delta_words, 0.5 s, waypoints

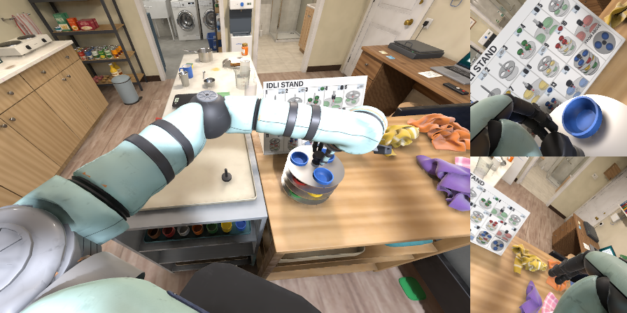R 476 49 126, 0 100 0, 37 0 93, 81, tips 13 -10 103, 18 89 104, 3 89 105. L 245 394 353, 0 100 0, -5 0 -100, 38, tips 13 -14 105, 20 -65 106, 6 -64 105. Base. Head 22 45. Camera 578, -2 74 67, 100 3 0

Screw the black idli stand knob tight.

R left 1 tipaway 0 L left 2 cw 2 close 23t501483496i499510498m500509498 B500500500 E497498
